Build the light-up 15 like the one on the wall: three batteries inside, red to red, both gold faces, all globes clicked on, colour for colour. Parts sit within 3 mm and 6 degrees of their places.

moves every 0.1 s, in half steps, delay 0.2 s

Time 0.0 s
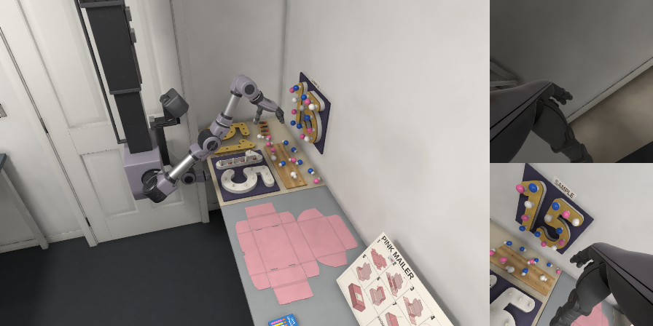C539 R526719592500600500597500524096t515488623i526605624m505606625r484606622l460602603e457735576 L507906691500600500403500475096t515512623i526395624m505394625r484394622l460398603e408857657

hold
L486500498
L463498493
L432498487
L407498483
L392496481
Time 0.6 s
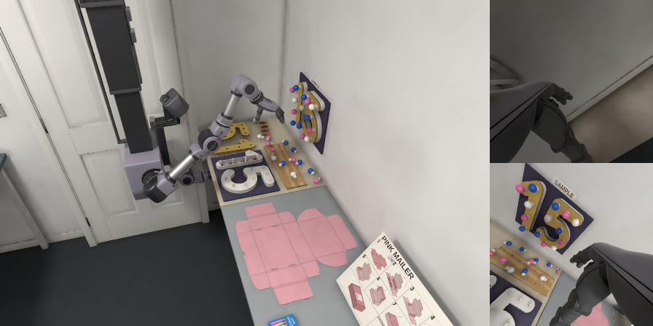C539 R526719593500600500597500524096t515488623i526605624m505606625r484606622l460602603e457735576 L503905690500600500403500476096t515512623i526395624m505394625r484394622l460398603e405859656

L390496481
L392496481
L392496481
L390496481
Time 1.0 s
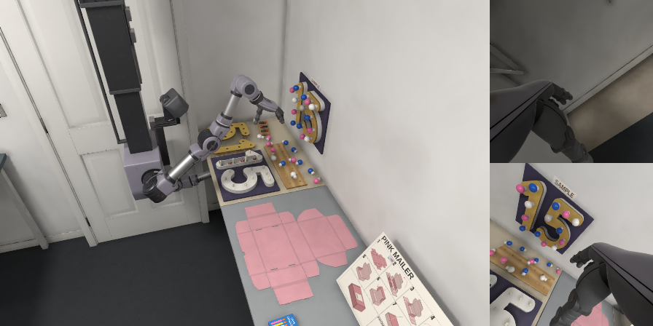C539 R526719592500600500597500524096t515488623i526605624m505606625r484606622l460602603e457735576 L478904686501600500403501475096t515512623i526395624m505394625r484394622l460398603e382867649

L392496481
L394496481
L392496481
L394496481
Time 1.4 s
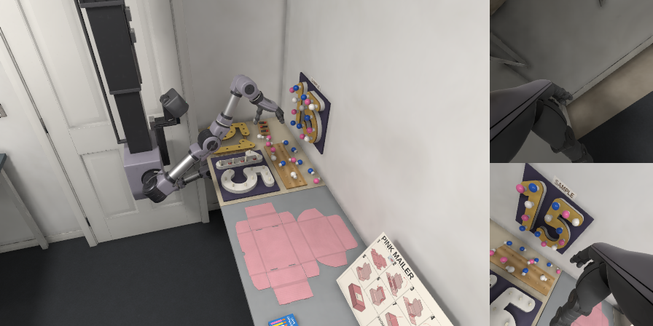C539 R526719592500600500597500524096t515488623i526605624m505606625r484606622l460602603e457735576 L456903682501600500403501475096t515512623i526395624m505394625r484394622l460398603e361868642

L392496481
L392496481
L390496481
L392496481
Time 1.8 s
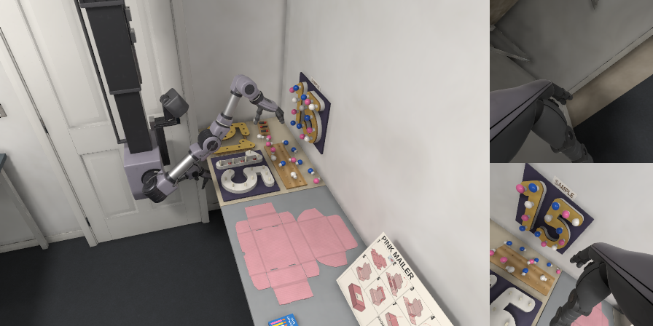C539 R526719592500600500597500524096t515488623i526605624m505606625r484606622l460602603e457735576 L434902679500600500403501475096t515512623i526395624m505394625r484394622l460398603e339863637

L392496481
L405496483
L428496488
L456498492
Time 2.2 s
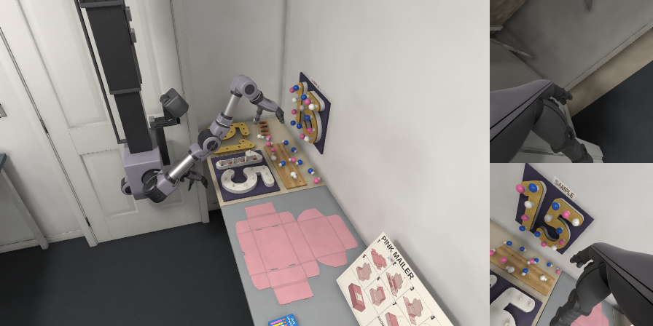C539 R526719592500600500597500524096t515488623i526605624m505606625r484606622l460602603e457735576 L412901675500600500403500475096t515512623i526395624m505394625r484394622l460398603e317852633

hold
L500500500
hold
hold
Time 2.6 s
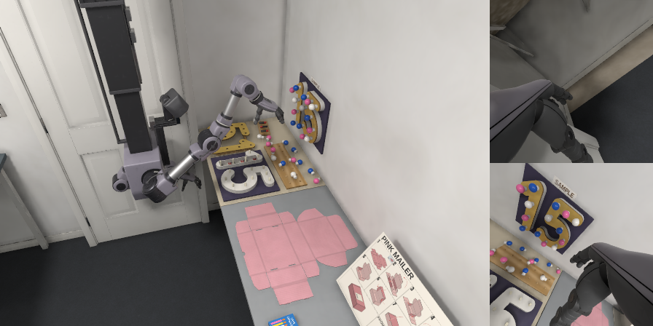C539 R526719592500600500597500524096t515488623i526605624m505606625r484606622l460602603e457735576 L407901674500600500403500475096t515512623i526395624m505394625r484394622l460398603e311847633

B500495500
B500482500
B500466501
B500453501
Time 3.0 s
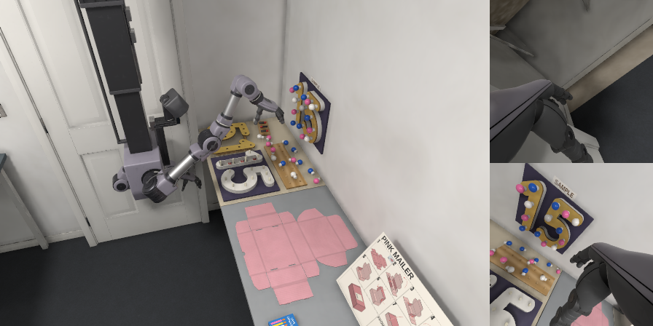C539 R526719591500600500597500524096t515488623i526605624m505606625r484606622l460602603e458735574 L407901673500600500403500475096t515512623i526395624m505394625r484394622l460398603e312847630

B500446501
B500447500
B500456500
B500471500
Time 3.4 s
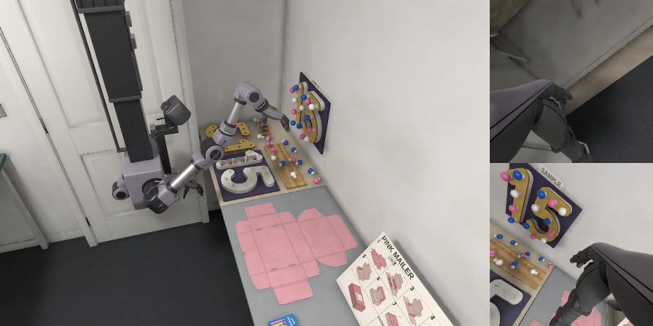C539 R531719572500600500597500525096t515488623i526605624m505606625r484606622l460602603e462735560 L411901654500600500403500475096t515512623i526395624m505394625r484394622l460398603e316847616

B500487501
hold
hold
hold
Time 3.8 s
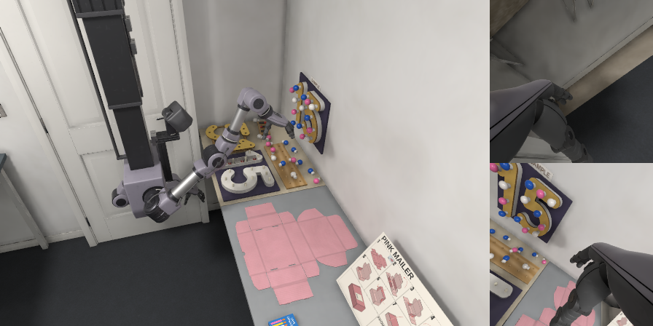C539 R534719562500600500597500525096t515488623i526605624m505606625r484606622l460602603e465735546 L414901644500600500403500475096t515512623i526395624m505394625r484394622l460398603e319847602

hold
hold
hold
hold
